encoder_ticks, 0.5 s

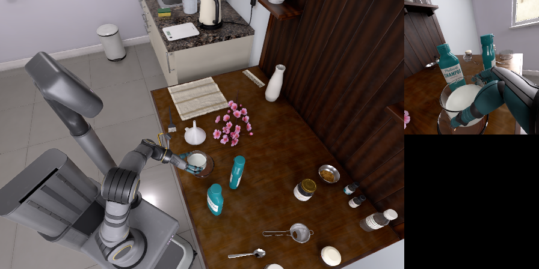R joints -70 20 42 120 100 -83 25, 119 416 126, 42 73 -54, 87 -50 0, 80, tips 12 -7 104, 17 87 104, 3 85 105. Torso joints 419. Camera 400 15 980, -31 51 -80, 86 51 -1
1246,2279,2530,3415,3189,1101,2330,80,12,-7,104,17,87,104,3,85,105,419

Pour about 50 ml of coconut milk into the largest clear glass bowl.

1240,2287,2533,3426,3192,1096,2349,65,14,26,105,17,66,108,3,71,106,419
